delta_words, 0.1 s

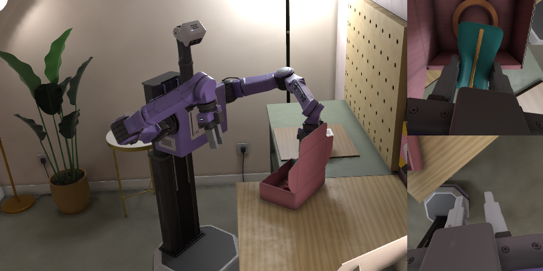R -15 715 1473, 15 98 -10, -50 -1 -87, 28. L 356 957 1767, -13 99 -10, -64 -1 77, 45. Base. Camera 1063, -4 42 91, 100 8 0

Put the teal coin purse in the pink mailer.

R right 0 L left 31 down 2 near 36 tipaway 0 close 1 B500500500
